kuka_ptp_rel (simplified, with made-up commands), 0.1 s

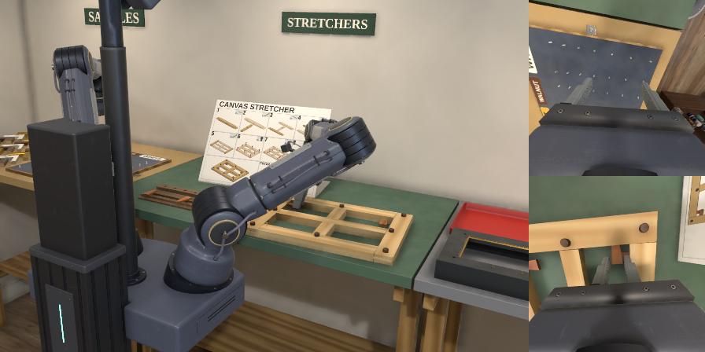R joints 42 45 64 94 -48 73 -62, 485 -200 27, -1 24 -97, 100 9 1, 26. L joints 13 16 -27 71 -8 81 -123, 402 519 151, 0 0 -100, -100 -7 0, 88. Torso joints 452. Base. Camera -839 -816 560, 83 46 -30, 49 -87 2

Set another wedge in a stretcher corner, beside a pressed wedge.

R: PTP_REL {A1 -0.10, A2 -0.53, A3 0.35, A4 -0.38, A5 0.57, A6 0.66, A7 -0.15}
R: GRIP(26.0)
